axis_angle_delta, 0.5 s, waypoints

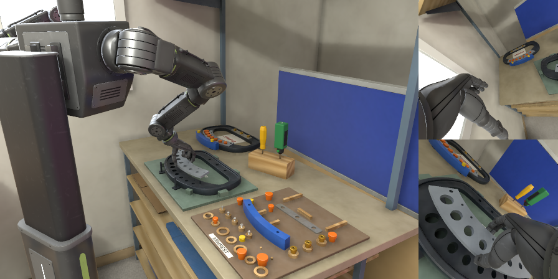R 441 -40 79, -1 0 -100, 86 -50 0, 50, tips 13 9 104, 19 72 105, 5 72 105, -8 35 47, -18 35 43. L 383 402 489, 1 0 -100, -100 0 -1, 81, tips 13 10 103, 18 -89 104, 3 -90 105, -11 -90 102, -24 -88 86. Base. Camera -530 -805 609, 79 52 -33, 54 -84 -2

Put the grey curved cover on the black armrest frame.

right position: 0.0 0.1 -0.3; rotation: 0.87 -0.16 0.46 0.3; gripper: 3.6; thumb: 0.2 3.1 -0.7; index: -0.1 -1.5 -0.1; middle: 0.0 -1.5 -0.3; ring: 0.0 0.0 0.0; little: 0.0 0.0 0.0
left position: 0.0 -0.1 0.0
base: 0.0 0.0 0.0
